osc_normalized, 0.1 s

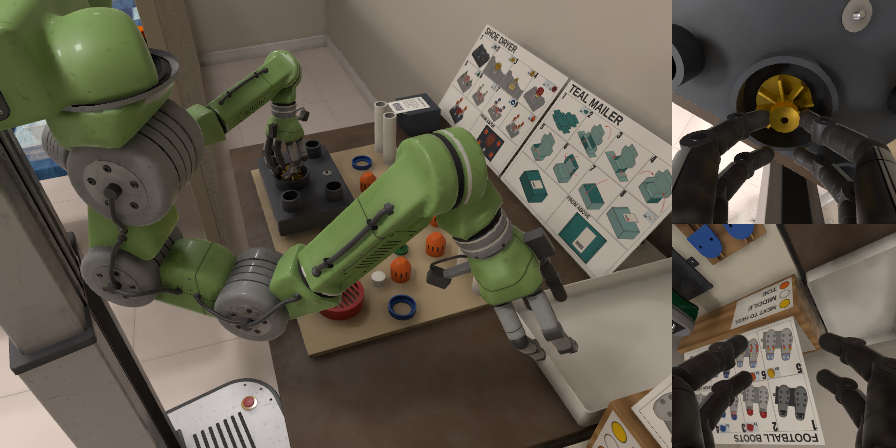R 447 -491 339, 44 -36 -82, 62 78 -1, 60, tips 18 -38 147, 18 38 147, -18 38 147, -18 -38 147. L 421 303 114, -14 -7 -99, 43 -90 0, 21, tips 19 19 147, 18 -19 147, -18 -16 146, -18 16 146. Base. Camera 64 -731 839, 33 69 -65, 88 -47 -6

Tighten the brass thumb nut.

[0.000, 0.000, 0.000, 0.000, 0.000, 0.000, 0.05, 0.000, 0.000, 0.000, 0.000, 0.000, 0.000, 0.000, 0.000, 0.000, 0.000, 0.000, 0.000, 0.000, 0.000, 0.000, 0.000, 0.000, 0.000, 0.94, 0.000, -0.024, -0.012, 0.000, 0.032, -0.015, 0.000, 0.033, -0.016, 0.000, -0.029, -0.016, 0.000, 0.000, 0.000]
